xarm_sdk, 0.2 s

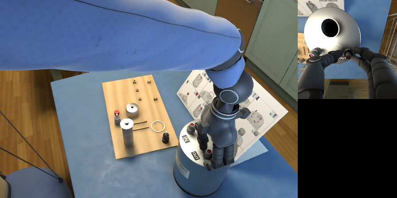R 885 -344 243, -1 0 -100, 14 -99 0, 28, tips 0 -26 176, 15 25 178, -15 25 179. Base. Camera 651 -658 845, 13 67 -73, 98 -19 0
arm.set_servo_cartesian([885.4, -343.9, 242.7, -179.8, 0.3, 8.1])
arm.set_gripper_position(155)
arm.move_thumb(0.0, -25.6, 176.5)
arm.move_index(15.2, 24.6, 178.4)
arm.move_middle(-15.2, 24.7, 178.5)
base.move(0.0, 0.0, 0.0)

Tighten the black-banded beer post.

arm.set_servo_cartesian([884.1, -343.4, 243.0, -179.8, 0.1, 31.9])
arm.set_gripper_position(157)
arm.move_thumb(0.0, -25.3, 176.7)
arm.move_index(15.2, 24.7, 178.4)
arm.move_middle(-15.2, 25.0, 178.5)
base.move(0.0, 0.1, 0.0)
